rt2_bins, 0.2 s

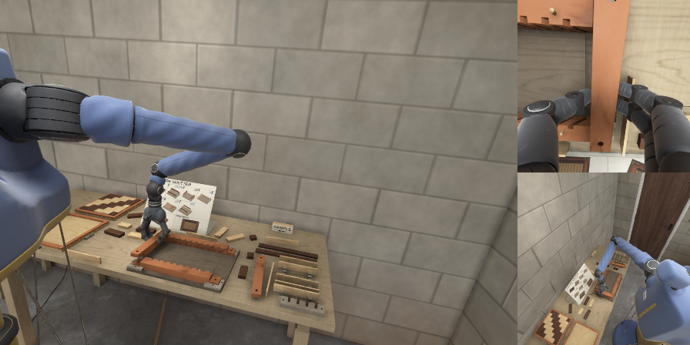R 467 -354 75, -6 3 -100, 36 93 0, 34, tips 0 -28 175, 15 28 177, -15 28 177. Base. Camera -637 -642 790, 94 -18 -29, -16 -98 9

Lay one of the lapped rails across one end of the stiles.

0 128 128 125 130 126 128 224 128 128 128 128 128 128 128 128 128 128 128 128
